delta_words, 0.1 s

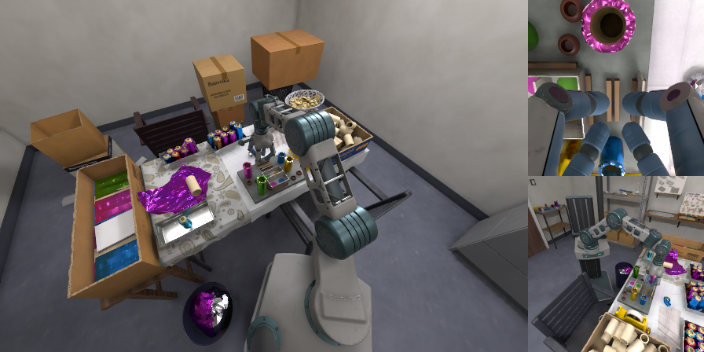R -11 649 586, 0 100 -1, 27 1 96, 26, tips 0 -22 157, 22 0 157, 0 22 157, -22 0 157. Base. Head 19 54. Camera 765, 0 81 59, 100 0 0

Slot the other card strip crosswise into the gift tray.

R left 20 down 13 away 22 tipaway 0t500500500i500500500m500500500r500500500 B500500500
